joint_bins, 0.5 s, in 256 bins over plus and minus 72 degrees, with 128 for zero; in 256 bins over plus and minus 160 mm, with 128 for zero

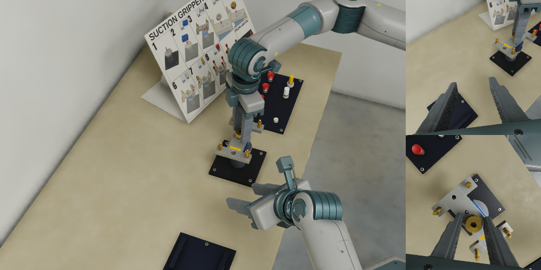R joints 95 12 -89 77 -85 93 -157, 669 -1 995, 0 0 -100, -67 74 0, 38. L joints 109 73 -98 132 -102 51 31, 581 264 1093, 60 -42 -68, -57 -82 0, 58. Torso joints 683. Base. Camera 428 942 2062, 23 -63 -75, -94 -35 1

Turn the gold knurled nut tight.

128 128 128 128 128 128 127 1 128 128 128 128 128 128 128 115 128 128 128 128
